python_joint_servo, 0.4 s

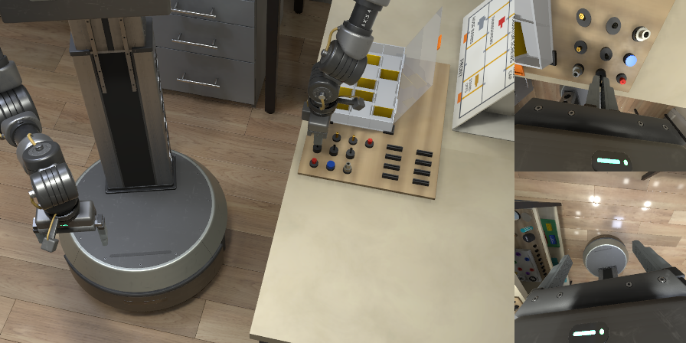R joints 25 -10 -26 86 7 -113 21, 519 -52 156, 0 0 -100, 0 -100 0, 110. L joints 29 82 -89 112 -34 -26 -1, 213 509 57, 0 0 -100, 95 -30 0, 5. Torso joints 890. Base. Camera 1341 258 1554, -57 5 -82, 8 100 1
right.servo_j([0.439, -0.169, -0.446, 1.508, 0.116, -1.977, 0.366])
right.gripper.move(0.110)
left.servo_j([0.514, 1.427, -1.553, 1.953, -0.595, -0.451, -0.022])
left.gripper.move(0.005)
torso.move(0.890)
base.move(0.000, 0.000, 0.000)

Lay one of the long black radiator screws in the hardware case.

right.servo_j([0.439, -0.169, -0.447, 1.508, 0.116, -1.977, 0.367])
left.servo_j([0.481, 1.611, -1.564, 2.055, -0.528, -0.441, -0.087])
left.gripper.move(0.000)
